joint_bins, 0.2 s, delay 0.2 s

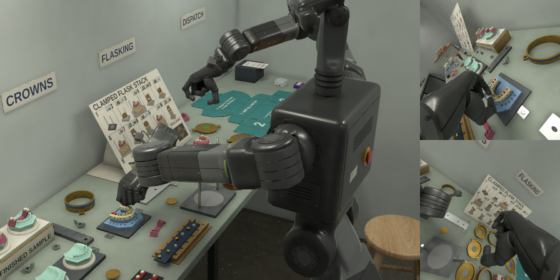R joints 127 53 -118 121 -105 66 -109, 454 -210 301, 0 0 -100, 100 0 0, 28, tips 16 17 107, 16 77 108, 6 43 74, -10 40 66, -21 39 60. L joints 74 1 -96 62 50 -107 135, 526 64 60, 1 7 -100, -30 -95 -7, 0, tips 18 -35 106, 19 -55 108, 6 -43 71, -10 -40 63, -21 -40 56. Torso joints 382. Base. Camera -383 1159 944, 46 -78 -43, -86 -51 0

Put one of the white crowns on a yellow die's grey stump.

128 128 128 128 128 128 128 74 128 128 128 128 128 128 128 128 128 128 128 128 128 128 128 127 128 128 127 127 129 128 0 128 128 128 128 128 128 128 128 128 128 128 128 128 128 128 128 128 128 128
